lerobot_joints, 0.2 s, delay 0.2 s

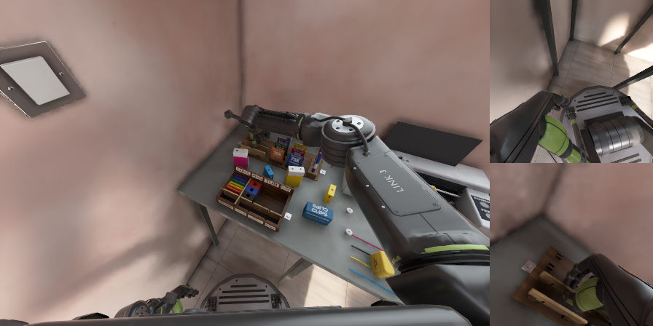R joints 88 4 -109 50 63 -68 87, 671 -74 847, 0 1 -100, 87 -50 -1, 8, tips 15 35 124, 24 58 126, 6 58 125, -10 40 66, -21 39 59. L joints -44 12 5 107 42 -55 7, 109 187 555, -40 -54 -74, -85 -8 52, 96, tips 15 12 123, 21 -106 124, 4 -106 125, -13 -107 122, -28 -104 102. Torso joints 375. Base. Head -2 48. Camera 100 -2 1342, 67 -2 -74, -3 -100 0
{"right_j1.pos": 88.4, "right_j2.pos": 4.2, "right_j3.pos": -109.0, "right_j4.pos": 50.1, "right_j5.pos": 63.2, "right_j6.pos": -67.7, "right_j7.pos": 87.4, "right_grip.pos": 8, "right_thumb_x.pos": 14.8, "right_thumb_y.pos": 35.4, "right_thumb_z.pos": 124.3, "right_index_x.pos": 24.1, "right_index_y.pos": 57.7, "right_index_z.pos": 125.6, "right_middle_x.pos": 6.3, "right_middle_y.pos": 58.2, "right_middle_z.pos": 125.0, "right_ring_x.pos": -9.6, "right_ring_y.pos": 40.0, "right_ring_z.pos": 65.8, "right_little_x.pos": -21.0, "right_little_y.pos": 39.3, "right_little_z.pos": 59.3, "left_j1.pos": -43.8, "left_j2.pos": 12.3, "left_j3.pos": 4.6, "left_j4.pos": 106.8, "left_j5.pos": 41.6, "left_j6.pos": -55.3, "left_j7.pos": 7.2, "left_grip.pos": 100, "left_thumb_x.pos": 15.0, "left_thumb_y.pos": 12.0, "left_thumb_z.pos": 123.1, "left_index_x.pos": 21.1, "left_index_y.pos": -105.7, "left_index_z.pos": 124.2, "left_middle_x.pos": 4.0, "left_middle_y.pos": -106.2, "left_middle_z.pos": 125.3, "left_ring_x.pos": -12.6, "left_ring_y.pos": -106.9, "left_ring_z.pos": 121.5, "left_little_x.pos": -28.2, "left_little_y.pos": -104.4, "left_little_z.pos": 102.2, "t1.pos": 374.9, "forward.pos": 0.0, "left.pos": 0.0, "turn_left.pos": 0.0, "pan.pos": -1.9, "tilt.pos": 47.8}

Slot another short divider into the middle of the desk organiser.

{"right_j1.pos": 87.7, "right_j2.pos": 4.0, "right_j3.pos": -109.0, "right_j4.pos": 49.6, "right_j5.pos": 62.8, "right_j6.pos": -67.2, "right_j7.pos": 87.5, "right_grip.pos": 0, "right_thumb_x.pos": 14.9, "right_thumb_y.pos": 38.4, "right_thumb_z.pos": 124.4, "right_index_x.pos": 23.3, "right_index_y.pos": 54.0, "right_index_z.pos": 125.0, "right_middle_x.pos": 6.3, "right_middle_y.pos": 51.2, "right_middle_z.pos": 125.1, "right_ring_x.pos": -9.6, "right_ring_y.pos": 39.9, "right_ring_z.pos": 65.8, "right_little_x.pos": -20.7, "right_little_y.pos": 39.3, "right_little_z.pos": 59.3, "left_j1.pos": -43.8, "left_j2.pos": 12.3, "left_j3.pos": 4.6, "left_j4.pos": 106.8, "left_j5.pos": 41.6, "left_j6.pos": -55.3, "left_j7.pos": 7.2, "left_grip.pos": 100, "left_thumb_x.pos": 15.0, "left_thumb_y.pos": 11.9, "left_thumb_z.pos": 123.1, "left_index_x.pos": 21.1, "left_index_y.pos": -105.6, "left_index_z.pos": 124.2, "left_middle_x.pos": 4.0, "left_middle_y.pos": -106.2, "left_middle_z.pos": 125.3, "left_ring_x.pos": -12.6, "left_ring_y.pos": -106.9, "left_ring_z.pos": 121.5, "left_little_x.pos": -28.2, "left_little_y.pos": -104.3, "left_little_z.pos": 102.2, "t1.pos": 374.9, "forward.pos": 0.0, "left.pos": -0.2, "turn_left.pos": 0.0, "pan.pos": -1.9, "tilt.pos": 47.8}
